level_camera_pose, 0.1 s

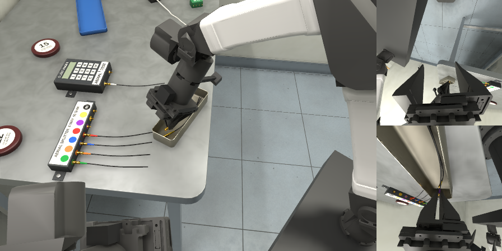R -33 522 397, -45 85 -27, 65 10 -76, 4. L -47 440 55, 36 84 40, -93 37 6, 75. Camera 559, 1 80 60, 100 -1 0
R492631349455585473565510424004 L488610264536584540407537506075

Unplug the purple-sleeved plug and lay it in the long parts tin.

R492634349455585472564510424000
